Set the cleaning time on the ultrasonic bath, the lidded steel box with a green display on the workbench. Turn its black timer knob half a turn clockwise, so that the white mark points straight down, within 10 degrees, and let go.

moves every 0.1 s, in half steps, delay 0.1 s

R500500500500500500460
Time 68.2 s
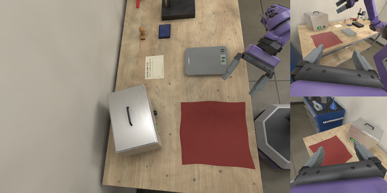C566 R548659313442554439419469550094e610686402 L634673255426532559564508576094e748650183

R484516499500506500460
R458540498502516500460
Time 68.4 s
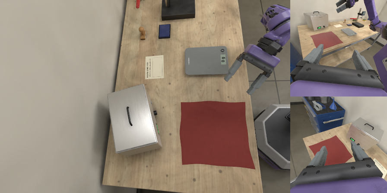C566 R548659313442554439419469551054e610686402 L634673255426532559564508576094e748650183

R432564498504526500477
R416580497504532500500
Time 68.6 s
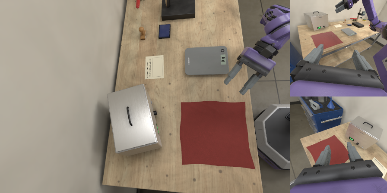C566 R542664313438554444423469556031e610685402 L634673255426532559564508576094e748650183

R408588497504536500500
R404590500506536502500
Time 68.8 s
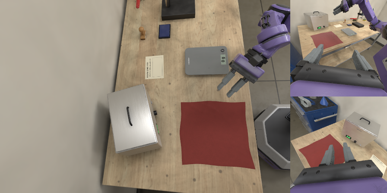C566 R536670313434555449427469561031e609685402 L634673255426532559564508576094e748650183

R404590500506538502500
R404590502506538502500
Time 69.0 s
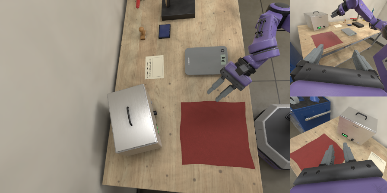C566 R528678312429556458434468568031e608682401 L634673255426532559564508576094e748650183

R404590502504538502500
R404588502504536502500
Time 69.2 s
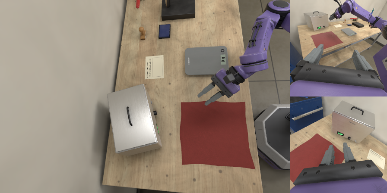C566 R518688312423557469445466576031e603675399 L634673255426532559564508576094e748650183

R406588501504536502500
R406588501506536502500
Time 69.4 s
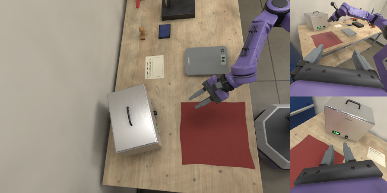C566 R509695313421557478453465581031e599668395 L634673255426532559564508576094e748650183

R404586504506538500500
R402584506506538500500
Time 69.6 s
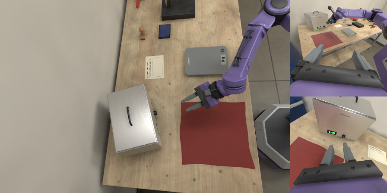C566 R501703313419557489462463585031e593660387 L634673255426532559564508576094e748650183

R410576505504534502500
R424564504504528502500
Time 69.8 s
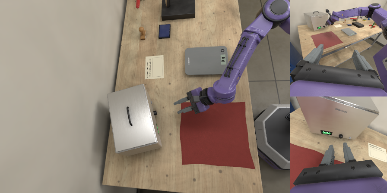C566 R492710314418557499472462588031e588655377 L634673255426532559564508576094e748650183

R448542503502520502500
R474520502
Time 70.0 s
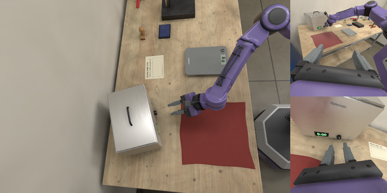C566 R487715314418557505478461589031e584654370 L634673255426532559564508576094e748650183

hold
hold
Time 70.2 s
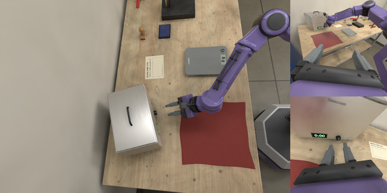C566 R486716314418557506480461590031e584654368 L634673255426532559564508576094e748650183

hold
R496504500502500500500
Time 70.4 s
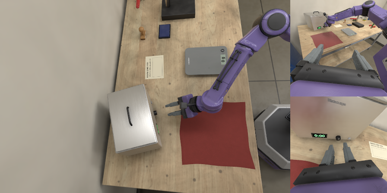C566 R486715314418557506480461590031e584654368 L634673255426532559564508576094e748650183

R476520499512502503500
R456536499526502504500
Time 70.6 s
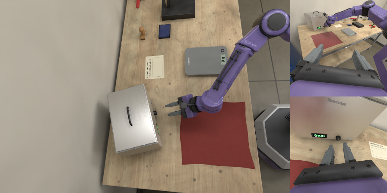C566 R485716314418557507480460590031e584654368 L634673255426532559564508576094e748650183

R444546499537502508500
R442546501541500508500
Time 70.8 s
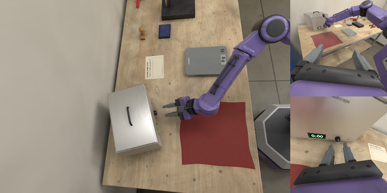C566 R480720314417554514482450585031e581655358 L634673255426532559564508576094e748650183

R448540505539500510500
R456530507535500508500
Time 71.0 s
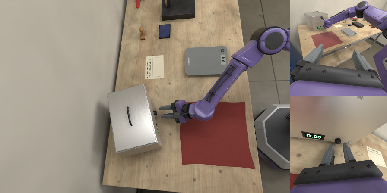C566 R475724314415549520483440578031e579658350 L634673255426532559564508576094e748650183

R466520506526500506500
R476512505516500505500
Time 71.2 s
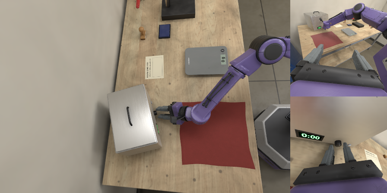C566 R471726315414546525485432572031e579662345 L634673255426532559564508576094e748650183

R486506503
R494502502504500502500
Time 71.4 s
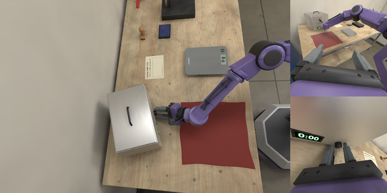C566 R470727315414544526486430570031e579663343 L634673255426532559564508576094e748650183

hold
hold
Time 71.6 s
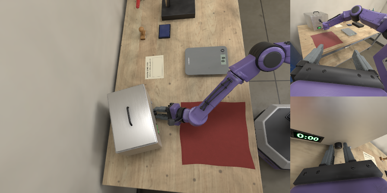C566 R470727315414543526486429569031e579664342 L634673255426532559564508576094e748650183

R500500500
R500500500500500500483
hold
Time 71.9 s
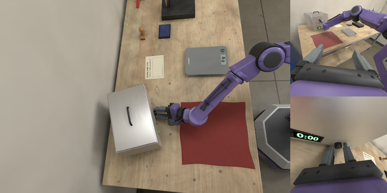C566 R470727315414543526486429569031e578664342 L634673255426532559564508576094e748650183

hold
hold
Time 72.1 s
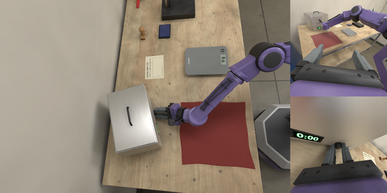C566 R470727316414543526486429569023e578664342 L634673255426532559564508576094e748650183

R500500500496500498500
R500500500484500497500
R500500498470500494500
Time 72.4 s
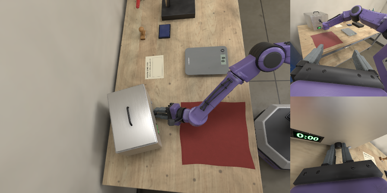C566 R470727316414544526486430570023e578664342 L634673255426532559564508576094e748650183

R500500498459498490500
R500500498455498491500
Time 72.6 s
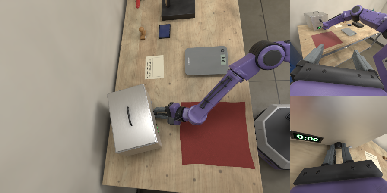C566 R470727315415548521484438577023e579663347 L634673255426532559564508576094e748650183

R500500498455500491500
R500500498455500491500
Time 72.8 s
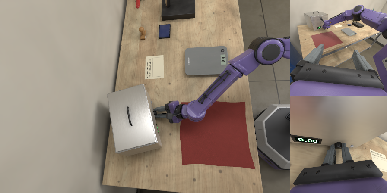C566 R470728315416552515482447583023e579663349 L634673256426532559564508576094e748650183

R500500498453500491500
R500500498453500491500
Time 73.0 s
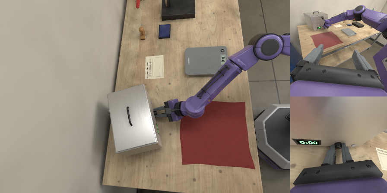C566 R470728315418557506480463591023e579663355 L634673255426532559564508576094e748650183

R500500498455500491500
R500500498455500491500
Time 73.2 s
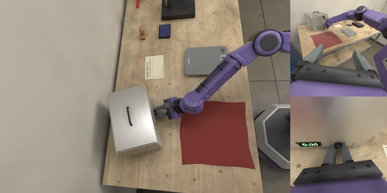C566 R470728315420560499480473594023e580663357 L634673255426532559564508576094e748650183

R500500498455500491500
R500500498455500491500
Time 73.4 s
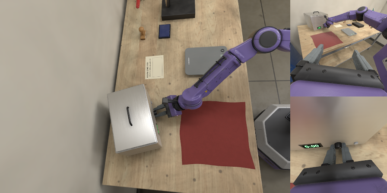C566 R470728315422561491479487597023e580664360 L634673256426532559564508576094e748650183

R500500498455500491500
R500500498455500491500
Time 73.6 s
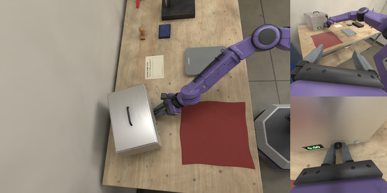C566 R470728315424562480479505598023e581666364 L634673256426532559564508576094e748650183

R502500498455500491500
R502500498455502491500
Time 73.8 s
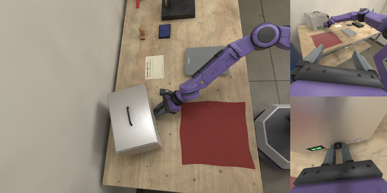C566 R470728315426561472479519596023e582668367 L634673256426532559564508576094e748650183

R502500498455502491500
R502500496455502491500
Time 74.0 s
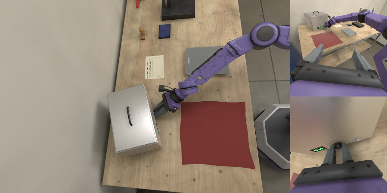C566 R470728315427559465479530593023e582669368 L634673256426532559564508576094e748650183

R500500496455500491500
R500500496455500489500
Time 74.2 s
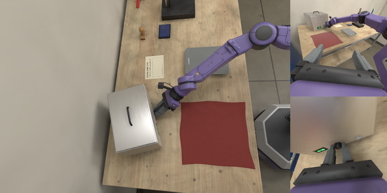C566 R470728314429556457481543588023e583672370 L634673256426532559564508576094e748650183

R500500496455500489500
R500498498457500490500
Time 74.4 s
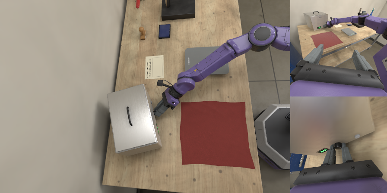C566 R470727314431550448482558579023e584678371 L634673256426532559564508576094e748650183

R500498498472502494500
R500500498486502497500
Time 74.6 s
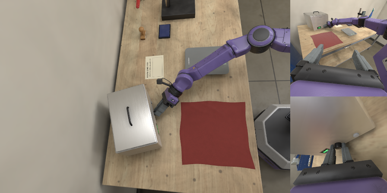C566 R470727314432545442484568571023e585681371 L634673256426532559564508576094e748650183

hold
hold
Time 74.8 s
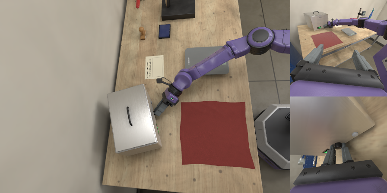C566 R470727314432543441485571569023e585681371 L634673256426532559564508576094e748650183

R500500498
R500500498500500500510
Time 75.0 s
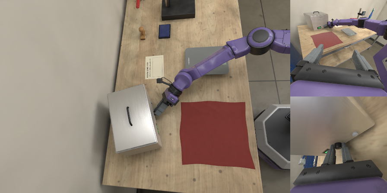C566 R470727314432543441485571569023e585681371 L634673256426532559564508576094e748650183

R500500498500500500508
hold
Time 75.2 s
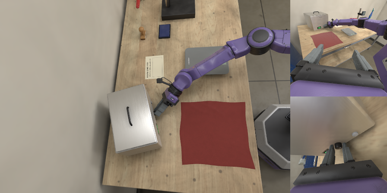C566 R470727314432543441485571569033e585681371 L634673256426532559564508576094e748650183

hold
R500500500502500500500
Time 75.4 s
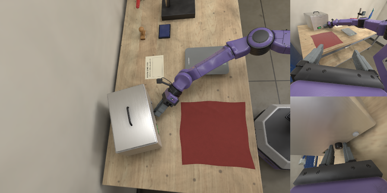C566 R470727314432543441485571569031e585682371 L634673255426532559564508576094e748650183

R502500500516500501500
R502500500530500506500
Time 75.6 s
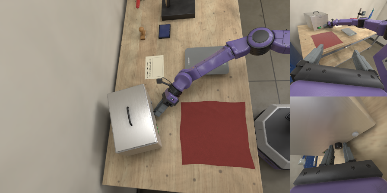C566 R470728314432545442485569570031e584681371 L634673256426532559564508576094e748650183

R500500502543500508500
R500502502545500509500
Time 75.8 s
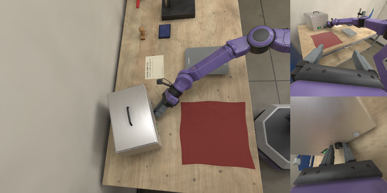C566 R470728314431548446484563576031e584679371 L634673255426532559564508576094e748650183

R498500502547500509500
R500502502547500509500
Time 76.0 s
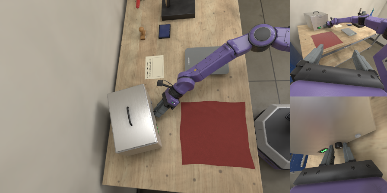C566 R470728314430554454481548586031e583673370 L634673255426532559564508576094e748650183

R500500502547500509500
R500500504547502509500
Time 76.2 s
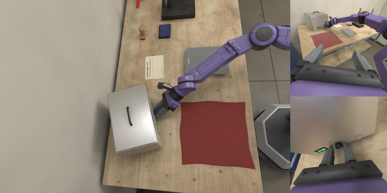C566 R470728314428558462480535591031e582669368 L634673255426532559564508576094e748650183

R498500504547502509500
R498500504547502511500
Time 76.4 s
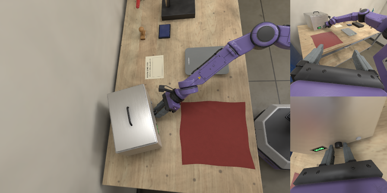C566 R470728314426561470479522595031e582666366 L634673255426532559564508576094e748650183

R498500502547500511500e493488474
R498498502547500511500
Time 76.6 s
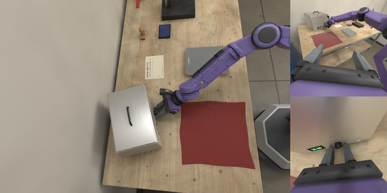C566 R470728315424561479479507598031e581664363 L634673255426532559564508576094e748650183

R498498502547500509500
R500498502547500509500
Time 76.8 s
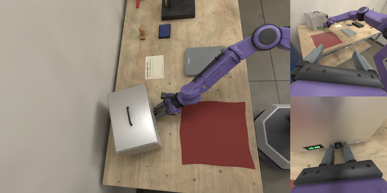C566 R470728315422561488479493597031e580664361 L634673255426532559564508576094e748650183

R500500502547500509500
R500500500547500509500
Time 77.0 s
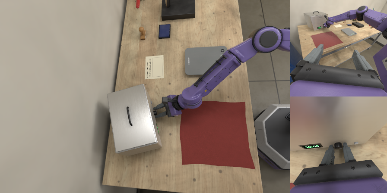C566 R470728315421561494479482596031e580663359 L634673255426532559564508576094e748650183

R500498500547502509500
R500498502547502511500
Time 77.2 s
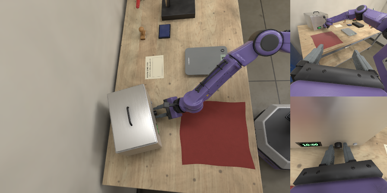C566 R470728315419558504480465591031e579662354 L634673255426532559564508576094e748650183

R500498502547500511500
R500498502545500509500
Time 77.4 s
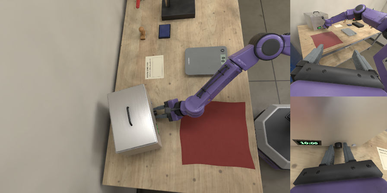C566 R470728315417554513482452586031e579662350 L634673255426532559564508576094e748650183

R500498502545500509500
R500500502543500510500
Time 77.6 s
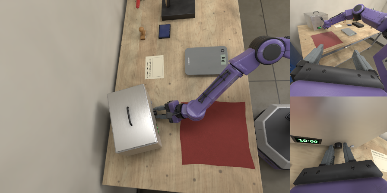C566 R470727315416551518483443580031e579662348 L634673255426532559564508576094e748650183

R500500502530500506500
R500500500516502503500
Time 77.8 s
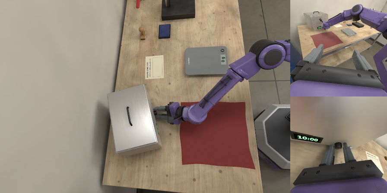C566 R470727315414545524484431571031e579662342 L634673255426532559564508576094e748650183

hold
hold
